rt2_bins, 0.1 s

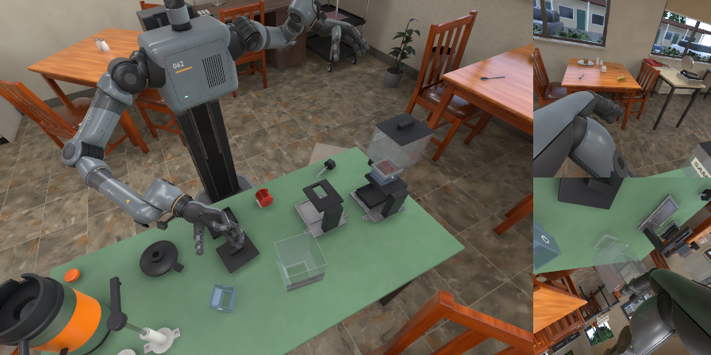R 647 -228 244, 100 -8 3, 9 87 -49, 94, tips 17 -8 123, 29 102 125, 6 102 125, -13 41 67. L 386 447 450, 74 -8 -67, -12 -99 -1, 96, tips 17 13 122, 29 -106 123, 6 -107 125, -18 -107 121. Base. Camera 974 -253 840, -57 32 -76, 55 83 -7

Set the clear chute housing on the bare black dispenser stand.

0 130 125 121 144 140 117 6 128 128 128 128 128 128 128 128 128 128 128 128 128 128 128 128 128 128 0 128 128 128 128 128 128 128 128 128 128 128 128 128 128 128
